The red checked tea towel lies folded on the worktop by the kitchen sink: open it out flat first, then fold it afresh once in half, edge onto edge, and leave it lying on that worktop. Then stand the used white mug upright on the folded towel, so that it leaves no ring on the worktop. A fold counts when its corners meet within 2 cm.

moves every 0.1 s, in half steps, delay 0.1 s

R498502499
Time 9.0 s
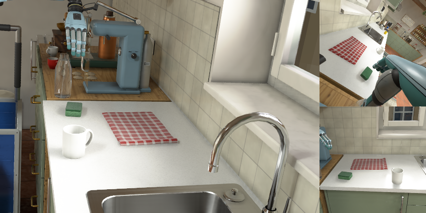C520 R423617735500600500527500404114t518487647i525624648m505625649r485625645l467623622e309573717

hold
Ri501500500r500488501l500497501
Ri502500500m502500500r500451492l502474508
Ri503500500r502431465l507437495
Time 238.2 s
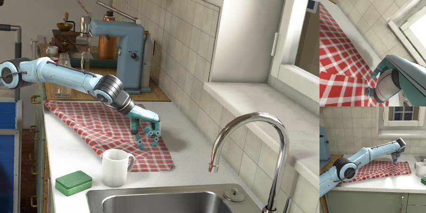C520 R508667612523597489587484548017t518531648i518580650m508551588r488548577l474546570e375627657

hold
Rr500499501
hold
hold
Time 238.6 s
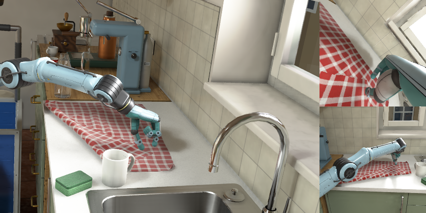C520 R508667612523597489587484548017t518531648i518580650m508551588r488548578l474546571e375627657

R495478502499502496500
R492454505499506496500
R477436517499510496500
R459436532503514499500
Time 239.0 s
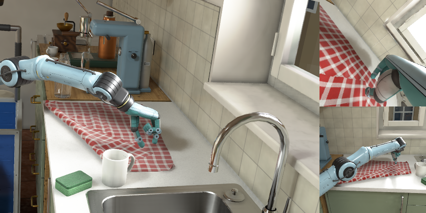C520 R507661613525596489587483545017t518531648i518580650m508551588r488548578l474546571e374624659

R430448551505516504500e441412557
R408458567508520507500e424396570
R393466578509522512500
R387468582509524512500
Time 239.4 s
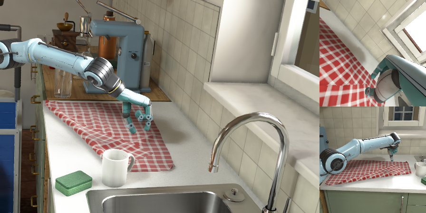C520 R497654621522597489591484537017t518531648i518580650m508551588r488548578l474546571e364612666

R386468584508522513500
R386470584510522514500
R387468582510522514500
R388470581510524514500
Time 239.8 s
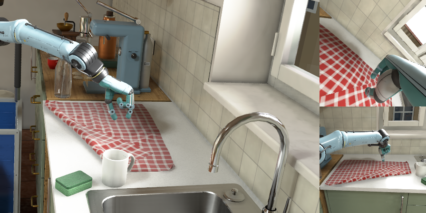C520 R476649636513599492597489522017t518531648i518580650m508551588r488548578l474546571e342593682

R387468582510524514500
R387470582512524515500
R389474583512522515500
R390478586510522514500
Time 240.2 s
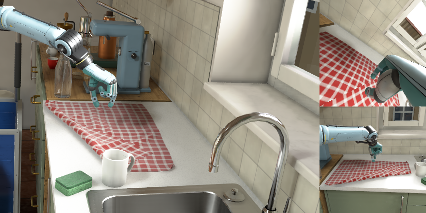C520 R458644650505600497600495508017t518531648i518580650m508551588r488548578l474546571e325584694

R391488590507522509500
R391498595504524501500
R394508600501522496500
R395516602500522494500
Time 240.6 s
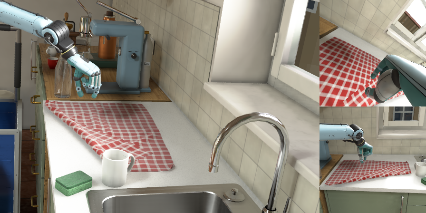C520 R441643665503600499600497495017t518531648i518580650m508551588r488548578l474546571e305580705

R397520603498522493500
R399522604499522491500
R399524602499522491500
R399522602499522491500
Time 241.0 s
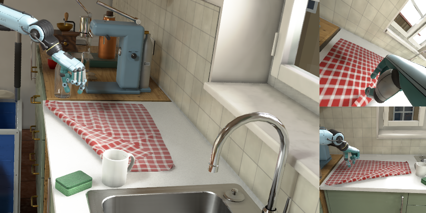C520 R425646682508600498598492483017t518531648i518580650m508551588r488548578l474546571e282581713

R399522602500522494500
R399522602500522494500
R404526595501522492500
R410532584499520491500
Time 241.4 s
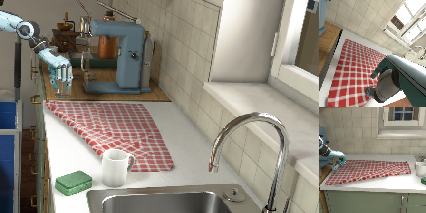C520 R411649697511599496595488472017t518531648i518580650m508551588r488548578l474546571e265584714

R422538568499518491500
R433544555497514490500
R443544541497512490500
R452542534497510490500
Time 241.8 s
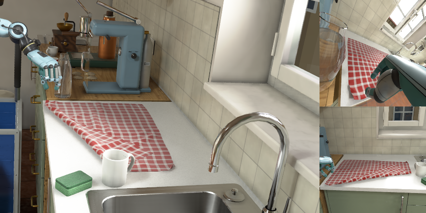C520 R399655708516598493591482463017t518531648i518580650m508551588r488548578l474546571e250591706

R467528522
hold
hold
hold
